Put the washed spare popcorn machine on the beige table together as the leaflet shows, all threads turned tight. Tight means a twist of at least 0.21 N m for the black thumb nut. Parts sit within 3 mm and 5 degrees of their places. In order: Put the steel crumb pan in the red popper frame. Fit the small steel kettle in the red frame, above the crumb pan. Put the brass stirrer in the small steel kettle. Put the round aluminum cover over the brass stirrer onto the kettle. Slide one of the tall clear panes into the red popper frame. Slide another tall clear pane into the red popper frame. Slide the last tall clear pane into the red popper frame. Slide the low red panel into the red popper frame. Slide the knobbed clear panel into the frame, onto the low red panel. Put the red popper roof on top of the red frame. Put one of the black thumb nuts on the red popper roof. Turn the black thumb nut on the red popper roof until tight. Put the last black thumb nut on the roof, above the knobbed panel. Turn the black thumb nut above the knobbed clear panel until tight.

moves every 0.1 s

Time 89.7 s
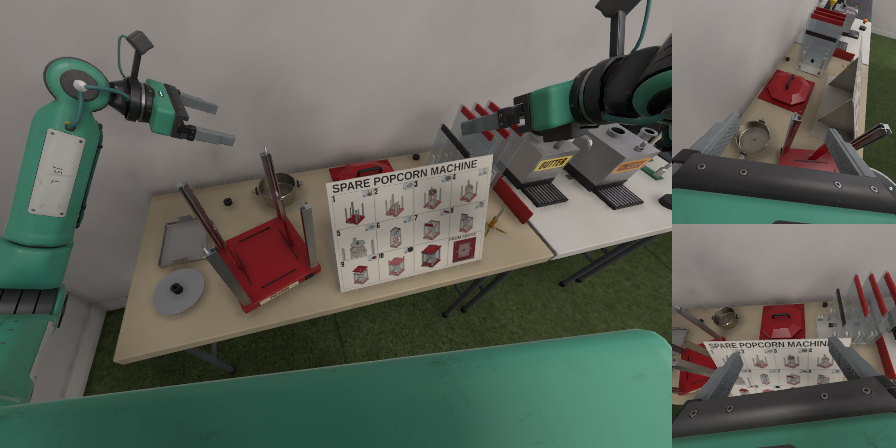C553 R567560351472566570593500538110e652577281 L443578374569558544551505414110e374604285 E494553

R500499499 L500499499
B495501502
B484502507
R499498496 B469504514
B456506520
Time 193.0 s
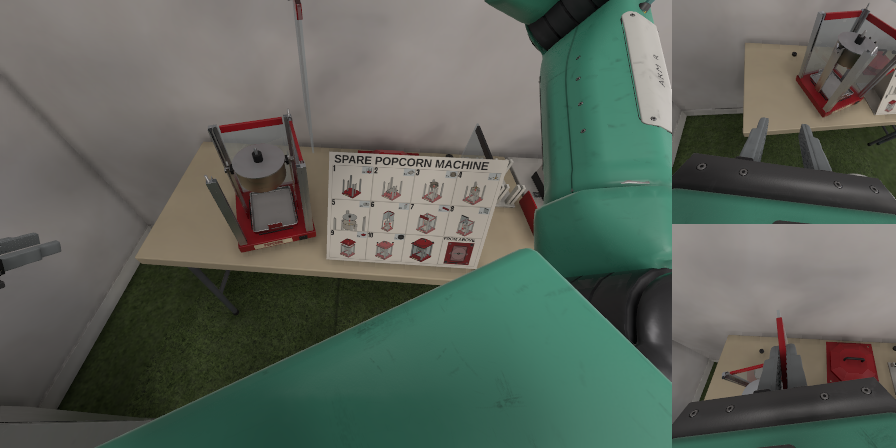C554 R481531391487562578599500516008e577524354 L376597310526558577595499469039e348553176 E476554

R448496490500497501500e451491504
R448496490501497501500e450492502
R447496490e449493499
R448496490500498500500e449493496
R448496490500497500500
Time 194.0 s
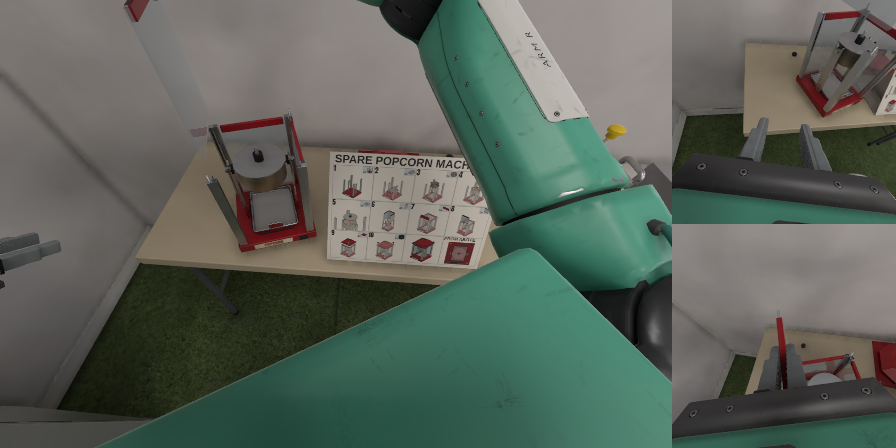C554 R428529382481562576597500524008e528518349 L376597310526558577595499469039e349553176 E476554

R497516499
R502513500
R502507499
hold
hold
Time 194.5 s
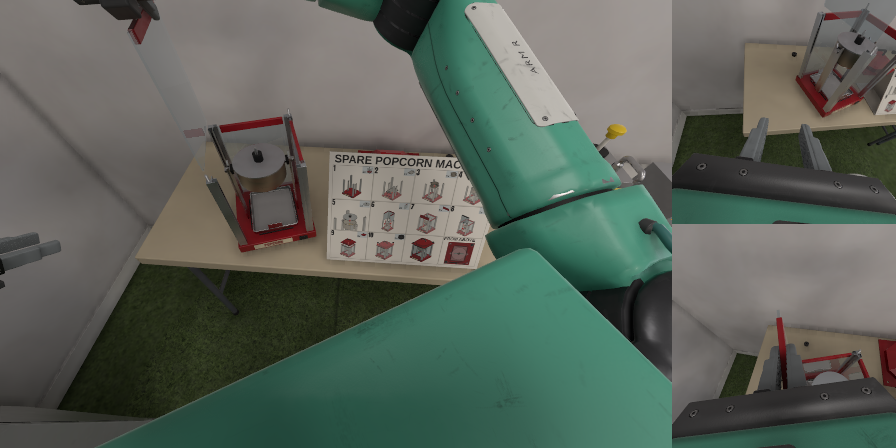C554 R426535382480562576597501525008e527521350 L376597310526558577595499469039e349553176 E476554

hold
hold
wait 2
R503499499
R504499499
hold
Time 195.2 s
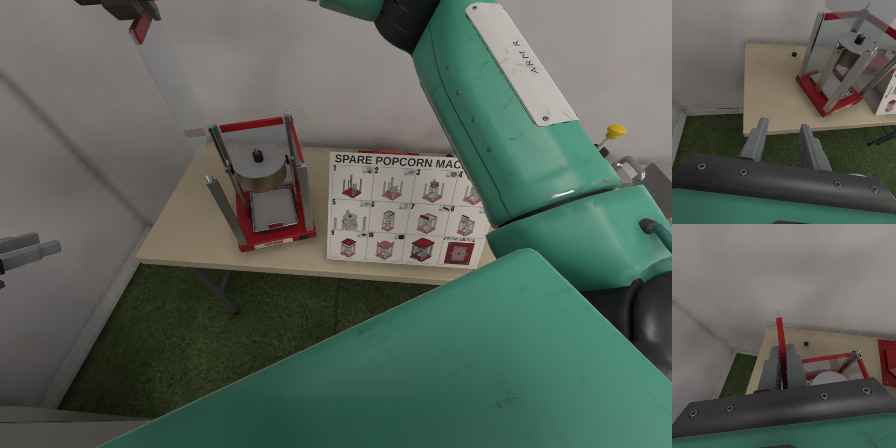C554 R427535382480562576597501525008e528521350 L376597310526558577595499469039e349553176 E476554

hold
hold
R502500499
R502502500
R502503500
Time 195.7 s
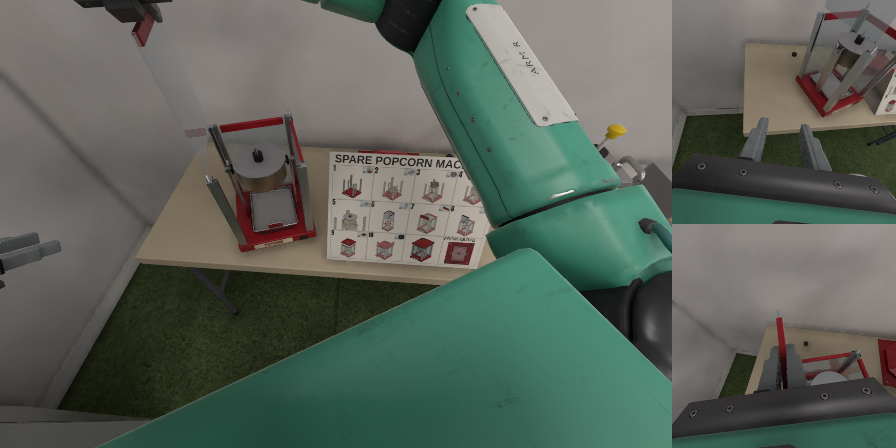C554 R427536382480562576597501525008e528521350 L376597310526558577595499469039e349553176 E476554

R502503499
R502504499
R502504499
R502504499
R502503499
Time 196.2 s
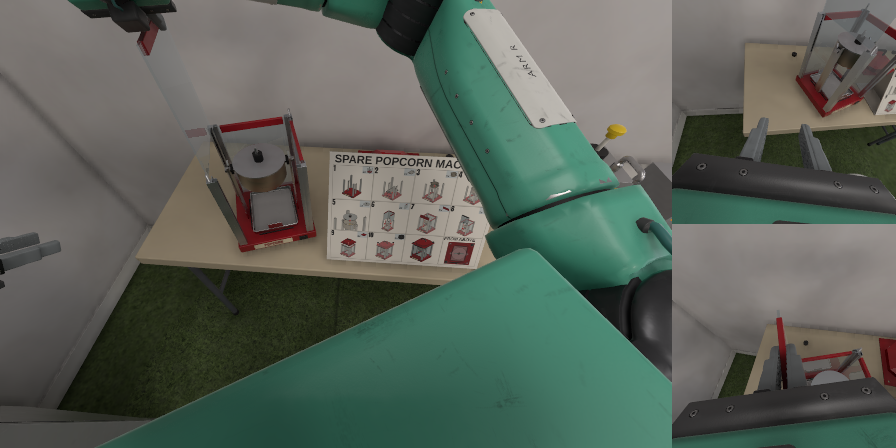C554 R427539382480562576597501524008e528523351 L376597310526558577595499469039e349553176 E476554

R502503499
R502503499
R502504499
R501504499
R501503499
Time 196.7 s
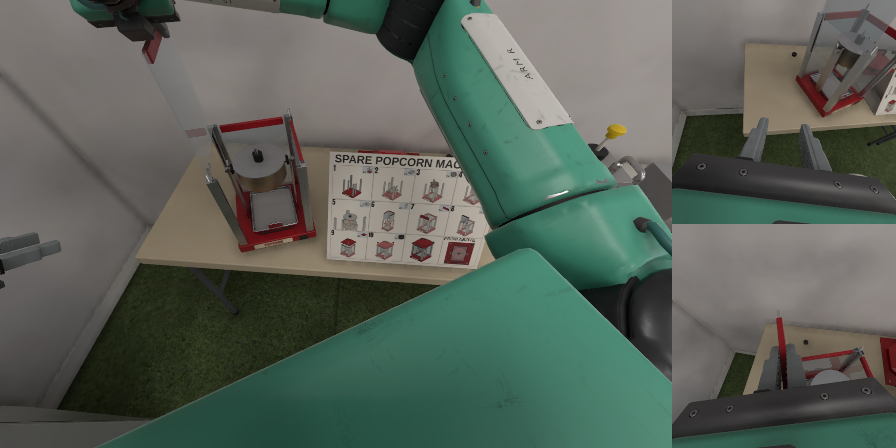C554 R427542382480562576597501525008e528524351 L376597310526558577595499469039e349553176 E476554

R502501499
hold
hold
hold
R501516499
R501533499501500500500
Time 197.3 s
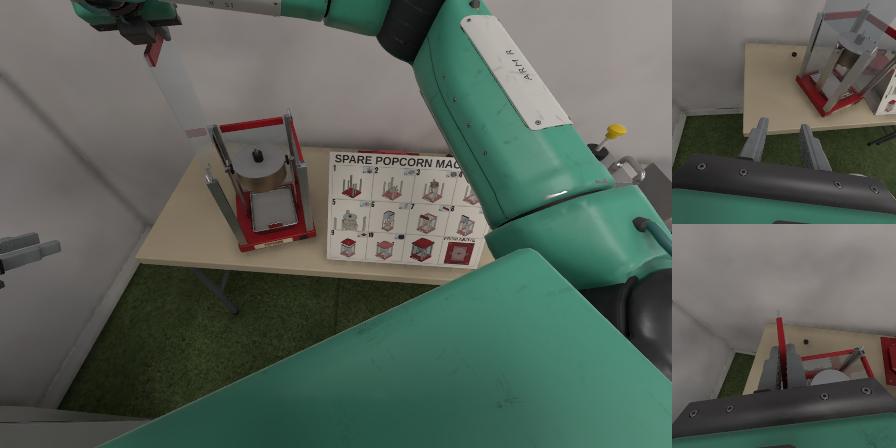C554 R427545382480562576597501524008e528526352 L376597310526558577595499469039e349553176 E476554

R502542500
R502540500
R502540499
R502540499
R502541499e499519503
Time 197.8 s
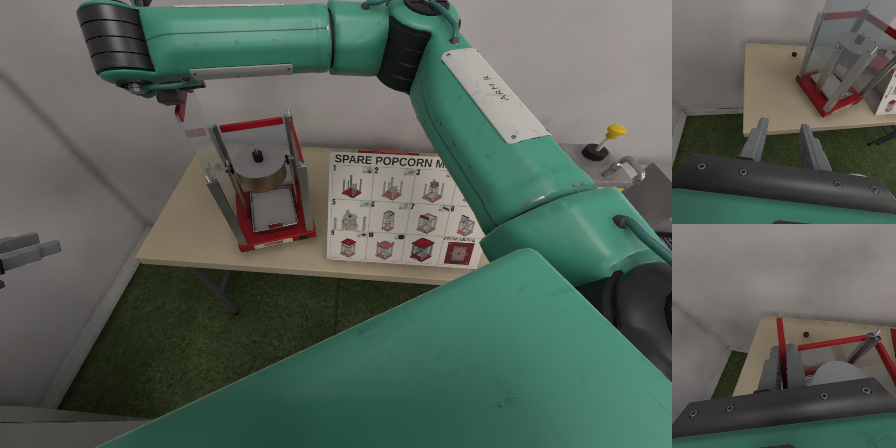C554 R427568382480561577597500525008e529538355 L376597310526558577595499469039e349553176 E476554

R502540499
R502539499
R502541499
R502540499
R502538499
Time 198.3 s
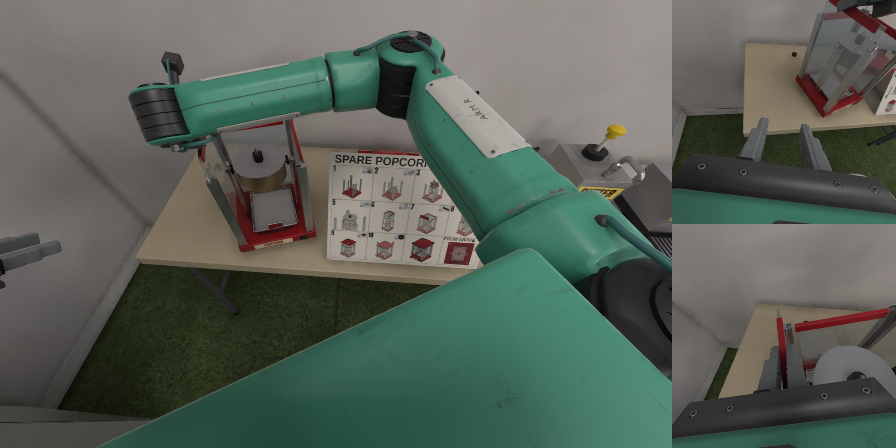C554 R427591383480561577597500525008e529549356 L376597310526558577595499469039e349553176 E476554

R501529499
R501519499
R502510499
R502506499
R502502500
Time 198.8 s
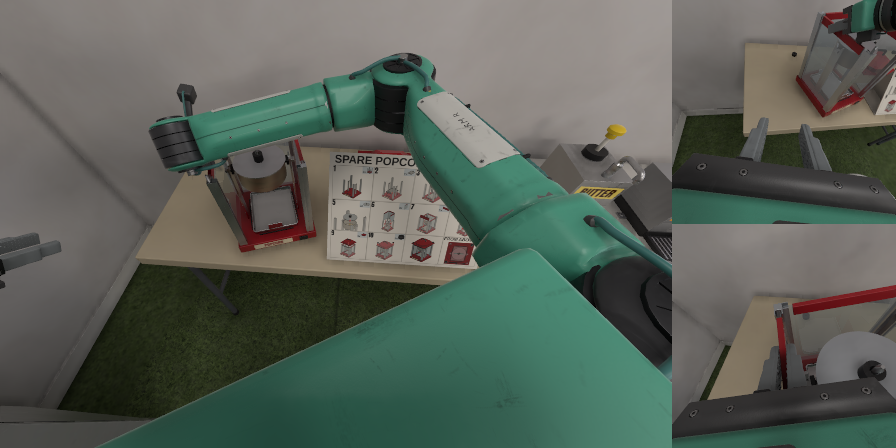C554 R427602382480561577597500525008e528555356 L376597310526558577595499469039e349553176 E476554

hold
hold
R501499499500500500516
hold
hold
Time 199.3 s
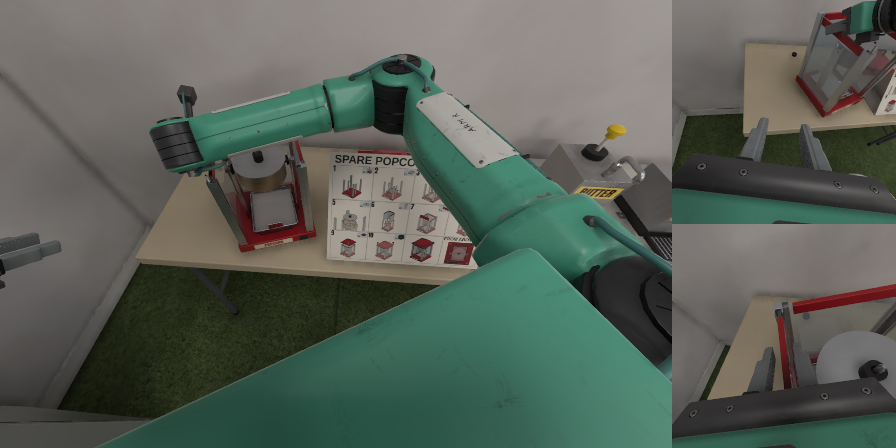C554 R427602383480561577597500525024e528555356 L376597310526558577595499469039e349553176 E476554

R502499500
hold
hold
hold
R502489497
R503478494e499486500 Le499500503
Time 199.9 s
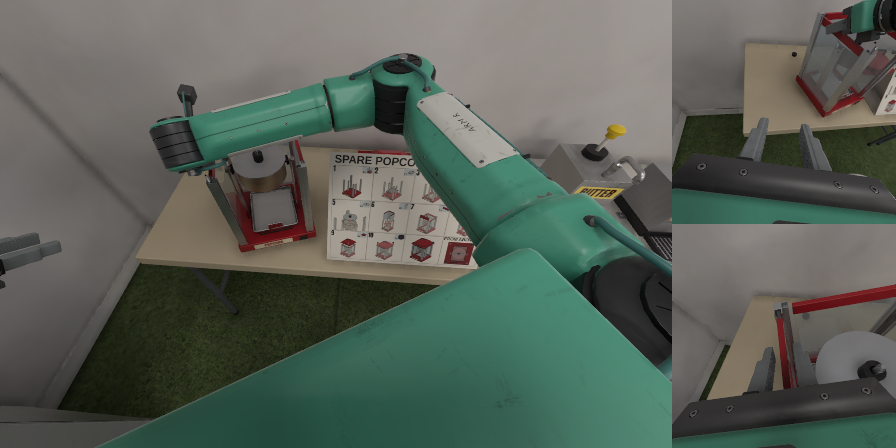C554 R427602383481561577597500525024e528555356 L376597310526558577595499469039e349553176 E476554

R507474488
R513477484500501500496
R523483487498501499500
R533491493497502498500
R546496498496503498500
